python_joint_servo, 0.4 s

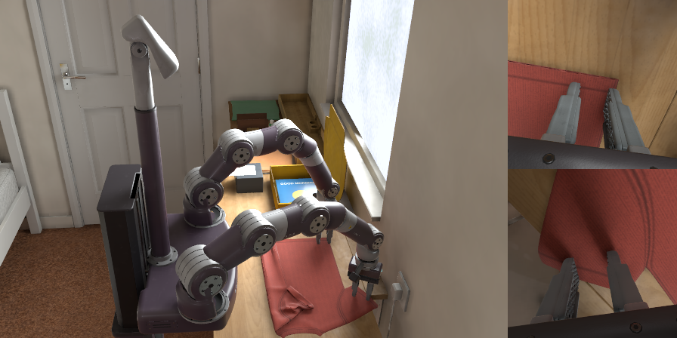R joints -24 65 14 53 0 48 -39, 547 30 18, 0 0 -100, -89 46 0, 33. L joints 16 42 32 77 0 29 -106, 477 309 17, 0 0 -100, 100 0 0, 28. Torso joints 750. Base. Camera 119 -1166 1209, 6 86 -51, 100 -7 0
right.servo_j([-0.423, 1.133, 0.237, 0.933, -0.001, 0.835, -0.673])
right.gripper.move(0.033)
left.servo_j([0.280, 0.735, 0.557, 1.342, 0.001, 0.503, -1.846])
left.gripper.move(0.028)
torso.move(0.750)
base.move(0.000, 0.000, 0.000)

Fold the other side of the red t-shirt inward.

right.servo_j([-0.423, 1.148, 0.237, 0.922, -0.001, 0.830, -0.673])
left.servo_j([0.280, 0.750, 0.559, 1.332, 0.001, 0.497, -1.846])
